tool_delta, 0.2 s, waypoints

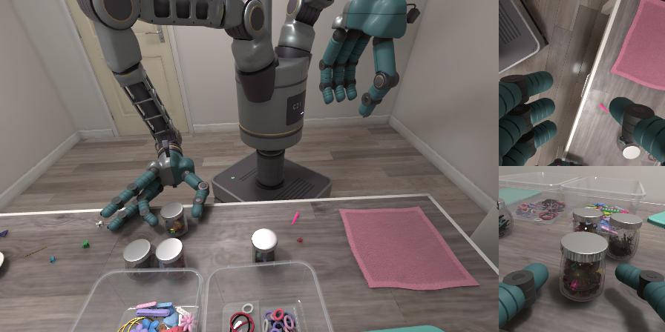R -232 498 477, 26 17 -95, -96 -7 -28, 87, tips 0 -59 232, 37 164 207, 0 57 235, -37 171 199. L 253 233 604, -2 100 0, 30 1 -95, 71, tips 0 51 232, 37 -48 235, 0 -48 234, -37 -48 235. Camera 539, -3 58 81, 100 5 0

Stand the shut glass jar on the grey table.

R515501474500500500508t500496500i500500500m500503500r500493506 L500500500500500500499t500500500i500499500m500500500r500499500
